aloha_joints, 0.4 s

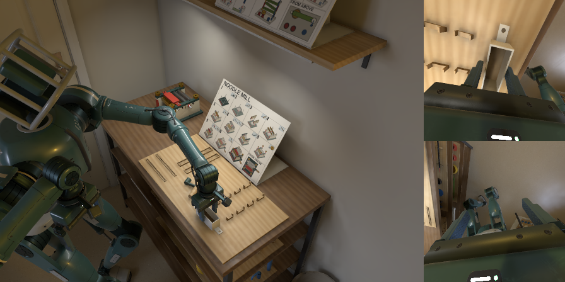R joints 129 70 -91 129 -55 109 -100, 281 -266 1114, -1 0 -100, -26 -97 0, 110. L joints 82 7 -93 58 -95 82 8, 558 22 844, 1 0 -100, -69 -72 0, 46. Torso joints 361. Base. Camera 684 -722 1854, -11 75 -65, 99 14 0
[1.437, 0.114, -1.631, 1.012, -1.650, 1.431, 0.141, 0.42, 2.256, 1.218, -1.582, 2.247, -0.962, 1.896, -1.750, 1.00, 0.361, 0.000, 0.000, 0.000]

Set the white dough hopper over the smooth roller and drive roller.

[1.438, 0.115, -1.630, 1.012, -1.649, 1.431, 0.142, 0.25, 2.256, 1.218, -1.582, 2.247, -0.962, 1.896, -1.750, 1.00, 0.361, 0.000, 0.000, 0.000]
